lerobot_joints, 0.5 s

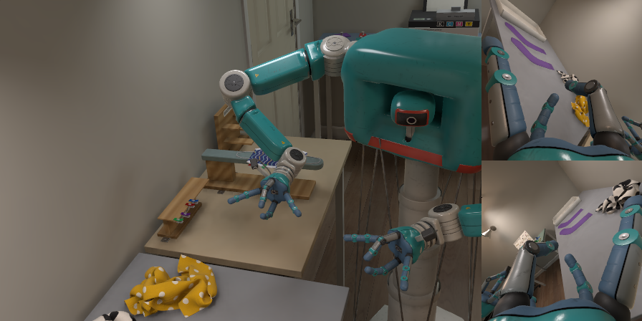R joints 66 54 -102 117 -37 -67 -59, 526 -158 245, 94 34 -10, -9 -3 -100, 18, tips 0 -16 123, 96 0 108, 0 16 123, -92 0 112. L joints 55 54 -87 115 -37 -59 -68, 537 160 244, 94 -33 -9, 8 -4 100, 18, tips 0 16 123, 95 0 110, 0 -16 123, -96 0 109. Torso joints 557. Base. Camera 1296 628 988, -59 -65 -48, -70 71 -10
{"right_j1.pos": 66.2, "right_j2.pos": 53.7, "right_j3.pos": -102.3, "right_j4.pos": 117.3, "right_j5.pos": -36.7, "right_j6.pos": -67.1, "right_j7.pos": -58.9, "right_grip.pos": 15, "right_thumb_x.pos": 0.0, "right_thumb_y.pos": -16.2, "right_thumb_z.pos": 123.1, "right_index_x.pos": 96.2, "right_index_y.pos": 0.0, "right_index_z.pos": 108.3, "right_middle_x.pos": 0.0, "right_middle_y.pos": 15.6, "right_middle_z.pos": 122.8, "right_ring_x.pos": -92.1, "right_ring_y.pos": 0.0, "right_ring_z.pos": 112.1, "left_j1.pos": 54.8, "left_j2.pos": 54.0, "left_j3.pos": -87.5, "left_j4.pos": 115.0, "left_j5.pos": -37.5, "left_j6.pos": -59.2, "left_j7.pos": -68.2, "left_grip.pos": 14, "left_thumb_x.pos": 0.0, "left_thumb_y.pos": 16.1, "left_thumb_z.pos": 122.9, "left_index_x.pos": 94.6, "left_index_y.pos": 0.0, "left_index_z.pos": 110.1, "left_middle_x.pos": 0.0, "left_middle_y.pos": -15.6, "left_middle_z.pos": 123.1, "left_ring_x.pos": -96.1, "left_ring_y.pos": 0.0, "left_ring_z.pos": 108.5, "t1.pos": 557.4, "forward.pos": 0.0, "left.pos": 0.0, "turn_left.pos": 0.0}

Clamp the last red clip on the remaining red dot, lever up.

{"right_j1.pos": 66.2, "right_j2.pos": 53.7, "right_j3.pos": -102.3, "right_j4.pos": 117.4, "right_j5.pos": -36.6, "right_j6.pos": -67.2, "right_j7.pos": -59.1, "right_grip.pos": 15, "right_thumb_x.pos": 0.0, "right_thumb_y.pos": -16.3, "right_thumb_z.pos": 123.1, "right_index_x.pos": 96.1, "right_index_y.pos": 0.0, "right_index_z.pos": 108.4, "right_middle_x.pos": 0.0, "right_middle_y.pos": 16.1, "right_middle_z.pos": 123.0, "right_ring_x.pos": -96.0, "right_ring_y.pos": 0.0, "right_ring_z.pos": 108.2, "left_j1.pos": 54.8, "left_j2.pos": 54.2, "left_j3.pos": -87.4, "left_j4.pos": 114.7, "left_j5.pos": -37.8, "left_j6.pos": -58.3, "left_j7.pos": -67.7, "left_grip.pos": 15, "left_thumb_x.pos": 0.0, "left_thumb_y.pos": 16.1, "left_thumb_z.pos": 122.9, "left_index_x.pos": 96.7, "left_index_y.pos": 0.0, "left_index_z.pos": 107.9, "left_middle_x.pos": 0.0, "left_middle_y.pos": -15.9, "left_middle_z.pos": 122.7, "left_ring_x.pos": -96.2, "left_ring_y.pos": 0.0, "left_ring_z.pos": 108.4, "t1.pos": 557.4, "forward.pos": 6.3, "left.pos": 2.1, "turn_left.pos": -2.4}
